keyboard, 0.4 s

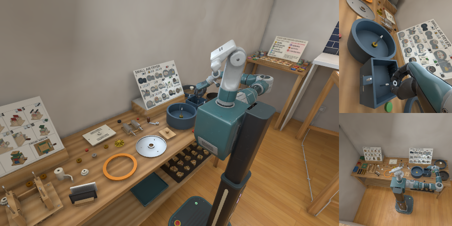R 271 669 1257, -2 98 17, -100 0 -9, 6, tips 15 37 124, 24 59 125, 6 58 125, -10 43 56, -22 42 51. Base. Camera 815, 3 55 83, 100 -5 0

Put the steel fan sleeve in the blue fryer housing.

> a2 f11 w1 k6 j2 x6
